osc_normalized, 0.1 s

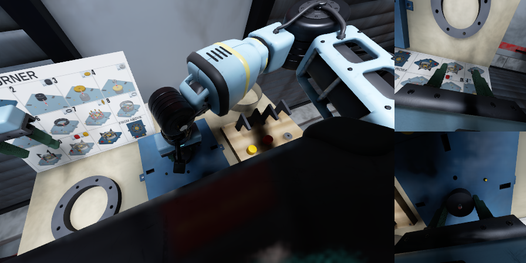R 358 -43 47, 0 0 -100, 1 100 0, 57. L 475 304 134, 0 1 -100, 0 100 1, 60. Base. Head -22 58. Camera 186 -26 448, 49 -20 -85, -37 -93 0

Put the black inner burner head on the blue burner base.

[0.000, 0.000, -0.015, 0.000, 0.000, 0.000, 0.13, 0.000, 0.000, 0.000, 0.000, 0.000, 0.000, -0.09, 0.000, 0.000, 0.000, 0.000, 0.000]
